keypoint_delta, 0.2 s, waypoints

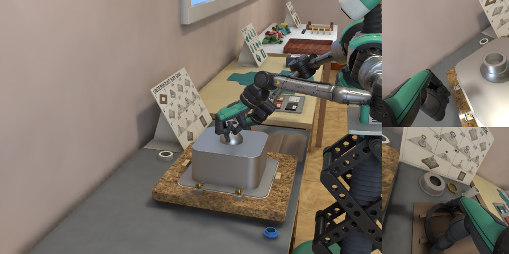R 223 728 1710, -1 100 1, -60 -1 80, 96, tips 16 -15 121, 21 106 124, 4 106 125, -12 102 121, -28 101 104. L 114 509 1229, -1 100 0, 97 1 -23, 0, tips 22 -44 81, 17 -48 125, 6 -43 75, -10 -40 66, -22 -38 60. Base. Camera 1513, 0 36 93, 100 0 0

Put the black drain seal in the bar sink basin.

R500493499t500505502i499501500m500500500r500500500l500500500 Lt500500500i500500500m500500500r500500500l499500501 B500500500
